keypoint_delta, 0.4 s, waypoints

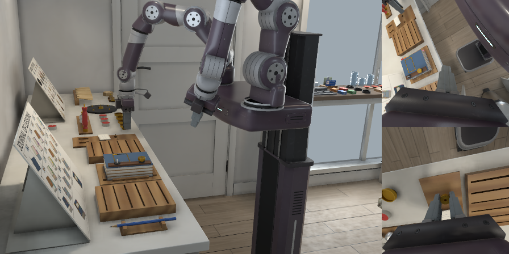R -256 497 1671, -1 100 0, 29 1 -96, 22. L 24 354 1254, -18 85 49, 89 35 -28, 0. Base. Camera 1426, 1 28 96, 100 -3 0

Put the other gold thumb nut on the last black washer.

R509463349506501485497500512 L500500499504502499496498502 B500500500
